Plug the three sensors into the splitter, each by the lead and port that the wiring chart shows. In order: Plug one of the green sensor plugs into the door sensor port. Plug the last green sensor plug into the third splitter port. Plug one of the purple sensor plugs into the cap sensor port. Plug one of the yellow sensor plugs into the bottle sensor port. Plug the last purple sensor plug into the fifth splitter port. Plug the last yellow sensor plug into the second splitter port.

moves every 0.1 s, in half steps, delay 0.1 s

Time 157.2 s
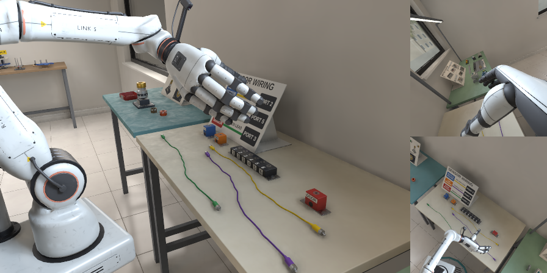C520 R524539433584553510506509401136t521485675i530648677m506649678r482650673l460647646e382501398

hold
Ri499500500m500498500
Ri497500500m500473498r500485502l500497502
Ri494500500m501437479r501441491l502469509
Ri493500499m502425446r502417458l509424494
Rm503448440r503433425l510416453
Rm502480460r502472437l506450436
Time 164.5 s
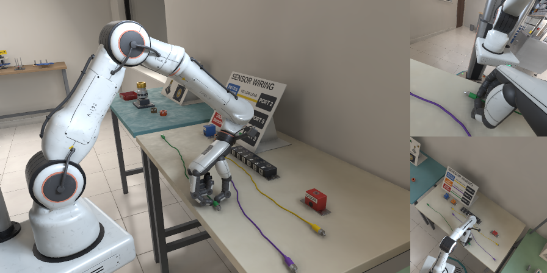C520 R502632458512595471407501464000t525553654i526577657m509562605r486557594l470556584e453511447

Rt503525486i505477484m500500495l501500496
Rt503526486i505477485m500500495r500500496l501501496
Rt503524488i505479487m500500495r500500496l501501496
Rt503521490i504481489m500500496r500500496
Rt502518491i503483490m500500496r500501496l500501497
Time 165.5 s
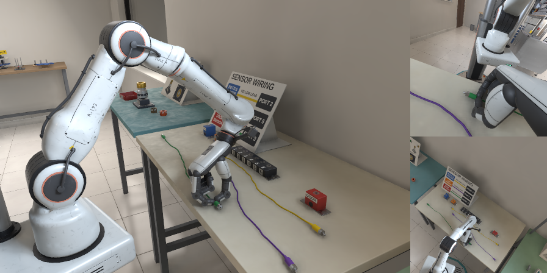C520 R502632458512595472407501464000t525555653i527574655m509563593r486558583l470558575e454511447

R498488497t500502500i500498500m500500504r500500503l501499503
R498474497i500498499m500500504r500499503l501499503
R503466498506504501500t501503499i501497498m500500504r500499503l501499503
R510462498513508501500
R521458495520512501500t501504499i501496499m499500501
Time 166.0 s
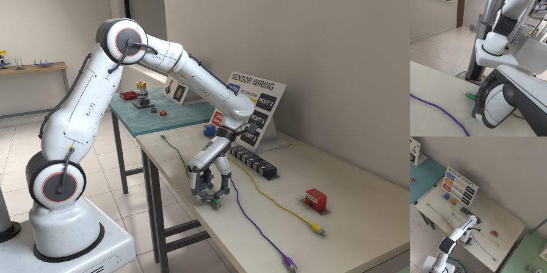C520 R502628458511596473406501465000t524554654i527575656m509562598r486558588l470557579e452509445

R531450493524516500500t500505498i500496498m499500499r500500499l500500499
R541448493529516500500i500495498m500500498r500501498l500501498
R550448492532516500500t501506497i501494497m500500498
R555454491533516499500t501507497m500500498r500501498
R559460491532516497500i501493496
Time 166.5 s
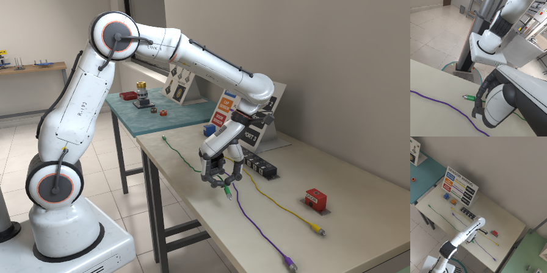C520 R512615458508600495402507479000t524555655i526575657m509562598r486559587l469557578e451506436

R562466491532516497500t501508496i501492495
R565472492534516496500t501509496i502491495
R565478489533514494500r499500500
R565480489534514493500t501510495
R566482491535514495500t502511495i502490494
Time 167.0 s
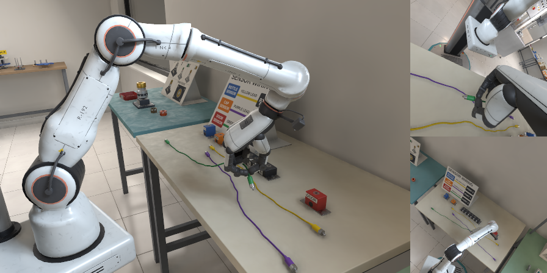C520 R529606457511596524401512497000t524555655i527575657m509562597r486559586l469557578e457508428

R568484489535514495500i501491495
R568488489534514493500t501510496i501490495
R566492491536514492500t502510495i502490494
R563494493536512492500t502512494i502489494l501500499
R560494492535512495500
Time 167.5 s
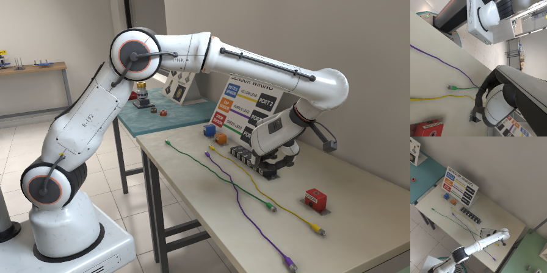C520 R548602456520583552402514515000t524557654i527572656m509562596r485559586l469557578e468515420

R546496493528510495500t502513493i502488493m500500499r500500499
R522500497i502489493m500501498r500500498l500500499
R503500501505502497500t501507496i501494496m500500496r500501496l500501497
Rt500502499i497499499m500500496
Rt500499500i496502500m500500496r500501496l501501497
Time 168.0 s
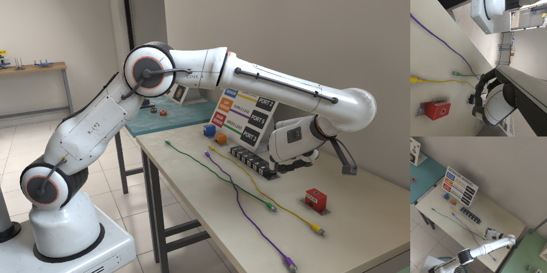C520 R559601456526571566404512524000t525558653i531572656m509563594r486559584l469557576e474521415

R497498499t500499500i500501500m500501498r500501499l500501499
R497484499t500497500i500503500m500501502r500500501l500500501
R497464499t500492501i499510501m500499508r500497504l500500504
R496452501t500487501i498516501m500499513r500499507l501497508
R496454501t500489500i498514500m500499511r500499506l501498505
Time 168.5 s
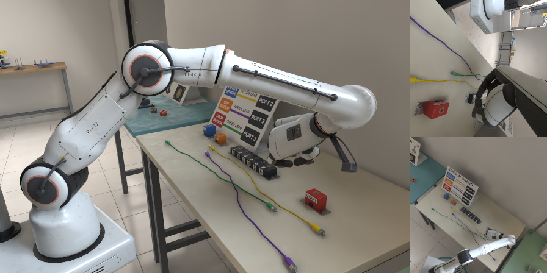C520 R559597456526571566404513524000t524553654i527578656m509563594r486559583l469558575e473520415

R498468501i498507500
Rt500498500r500500503l501500502
Rr500500503
Rr500500503l500500502
Rr500500503l500500502
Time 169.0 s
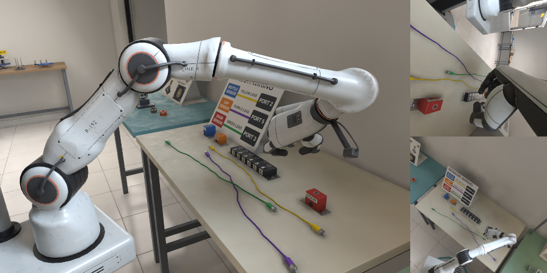C520 R559591456526571565404513524014t524542654i524592657m509562605r486558591l470556582e472519415

Rt500501500
R496498501r500499502l501499501
hold
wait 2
B505499494
B517497479
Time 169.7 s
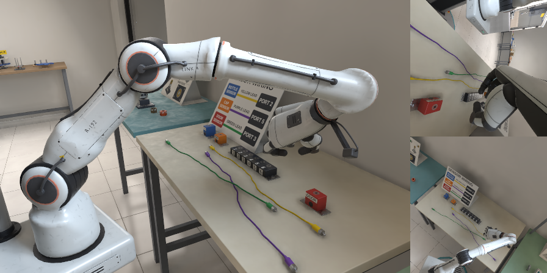C520 R559591456526571566404513524013t524543655i524592657m509562605r486557594l470555584e472519415

B531494461
B542492448
B549490440
B551489437
B546490441
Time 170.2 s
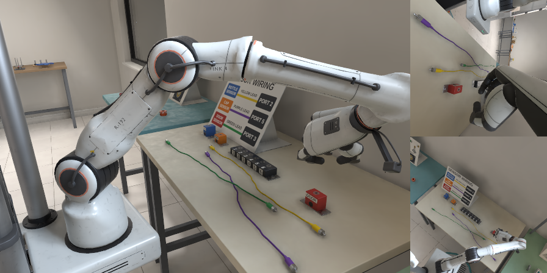C520 R583591437537571560410513541013t524543655i524592657m509562605r486557594l470555584e487519413

B538492450
B527495464
B512498483
hold
hold
